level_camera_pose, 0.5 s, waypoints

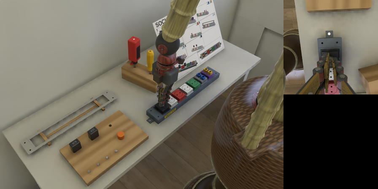R 87 800 743, -1 100 0, -68 0 73, 6. Base. Camera 879, 0 72 69, 100 0 0
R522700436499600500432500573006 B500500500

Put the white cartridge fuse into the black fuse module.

R522702436499600501432499573000
